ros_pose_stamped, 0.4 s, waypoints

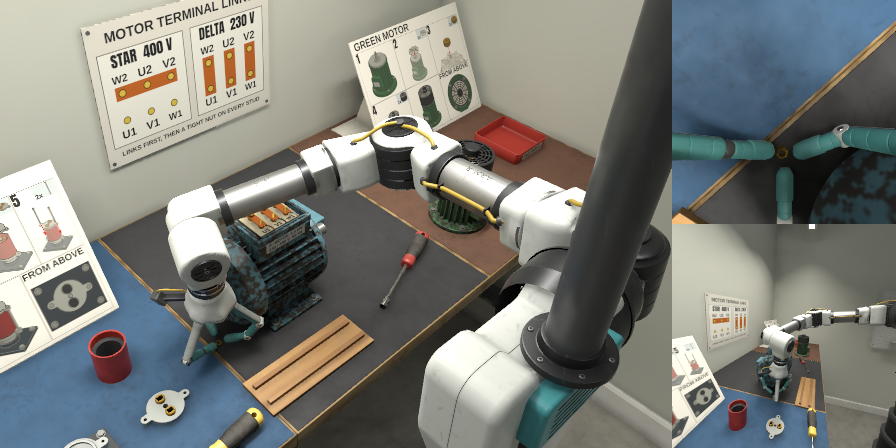R 547 47 -12, 13 -14 -98, 35 -92 17, 19, tips 0 -16 167, 13 8 167, -13 9 167. Base. Camera -134 443 947, 54 -54 -65, -67 -74 5
pose: {position: {x: 0.5470, y: 0.0467, z: -0.0116}, orientation: {x: 0.979, y: 0.183, z: 0.052, w: 0.079}}
gripper: {position: 0.0191}
thumb: {thumb_x: 0.0000, thumb_y: -0.0162, thumb_z: 0.1671}
index: {index_x: 0.0134, index_y: 0.0082, index_z: 0.1673}
middle: {middle_x: -0.0135, middle_y: 0.0085, middle_z: 0.1674}
base: {forward: 0.0000, left: 0.0000, turn_left: 0.000}

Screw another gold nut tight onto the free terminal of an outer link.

pose: {position: {x: 0.5470, y: 0.0469, z: -0.0200}, orientation: {x: 0.978, y: 0.184, z: 0.051, w: 0.083}}
gripper: {position: 0.0067}
thumb: {thumb_x: 0.0000, thumb_y: -0.0099, thumb_z: 0.1677}
index: {index_x: 0.0074, index_y: 0.0045, index_z: 0.1673}
middle: {middle_x: -0.0076, middle_y: 0.0038, middle_z: 0.1674}
